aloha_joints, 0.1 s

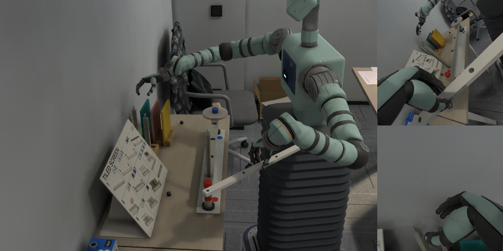R joints 58 48 -49 79 52 -37 110, 679 -163 304, 40 75 -53, 88 -47 0, 39, tips 13 14 104, 18 65 105, 4 65 105. L joints -7 67 41 101 150 -128 -5, 298 497 334, 1 0 -100, -54 84 0, 17, tips 12 -27 106, 18 -56 105, 4 -57 107. Torso joints 344. Base. Camera 586 1649 1146, -5 -87 -49, -100 8 -4
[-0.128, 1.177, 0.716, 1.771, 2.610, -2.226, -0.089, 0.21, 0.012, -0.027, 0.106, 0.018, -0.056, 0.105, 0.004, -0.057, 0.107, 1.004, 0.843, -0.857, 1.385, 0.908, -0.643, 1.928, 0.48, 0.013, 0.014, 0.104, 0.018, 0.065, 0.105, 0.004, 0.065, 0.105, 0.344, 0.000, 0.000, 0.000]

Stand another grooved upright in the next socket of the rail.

[-0.111, 1.179, 0.698, 1.745, 2.606, -2.230, -0.100, 0.03, 0.012, -0.042, 0.102, 0.018, -0.049, 0.103, 0.004, -0.048, 0.104, 1.016, 0.827, -0.864, 1.363, 0.911, -0.643, 1.921, 0.48, 0.013, 0.014, 0.104, 0.018, 0.065, 0.105, 0.004, 0.065, 0.105, 0.344, -0.017, -0.051, 0.108]
